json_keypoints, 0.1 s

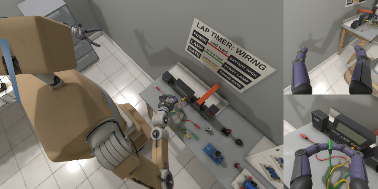R 426 -186 78, 78 39 -48, 54 -82 20, 6, tips 0 -13 130, 0 9 130. L 326 443 197, 72 -56 -41, -60 -80 2, 126, tips 0 75 146, 0 -74 147. Base. Camera 126 -363 917, 18 34 -92, 76 -64 -9
{"right": {"points": [331.9, -233.6, 135.7, 418.9, -176.0, 75.0, 432.6, -196.9, 80.2], "thumb": [0.0, -12.7, 129.6], "index": [0.0, 9.5, 129.7]}, "left": {"points": [238.7, 509.9, 246.3, 281.6, 384.9, 198.8, 369.5, 501.5, 195.8], "thumb": [0.0, 74.6, 146.0], "index": [0.0, -74.1, 146.5]}, "base": [0.0, 0.0, 0.000]}

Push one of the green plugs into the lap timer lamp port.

{"right": {"points": [329.7, -225.5, 126.9, 427.9, -188.1, 68.1, 435.7, -205.8, 73.2], "thumb": [0.0, 4.3, 117.6], "index": [0.0, -14.6, 112.7]}, "left": {"points": [238.6, 510.0, 246.1, 281.5, 385.0, 198.5, 369.4, 501.7, 195.7]}, "base": [0.1, 0.2, 0.000]}
